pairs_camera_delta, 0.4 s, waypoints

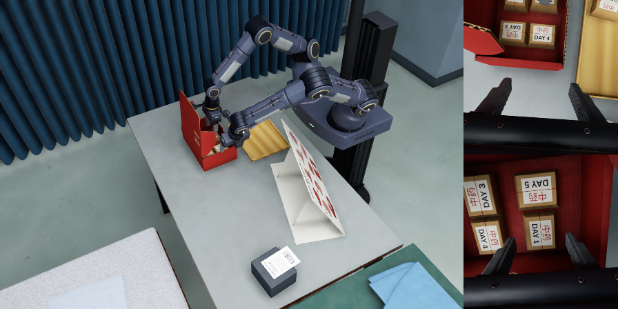R -94 -121 1909, -4 73 68, -44 -62 65, 69. L -1 -37 1724, -15 37 92, 89 -35 28, 80. Base. Camera 2132, -6 -69 -72

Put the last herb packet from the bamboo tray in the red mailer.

R: position x=+75 y=-55 z=-23 rotation rx=+0.3 ry=+1.0 rz=+0.4 | L: position x=+0 y=+0 z=+0 | base forward=+0 left=+0 turn_left=+0.0
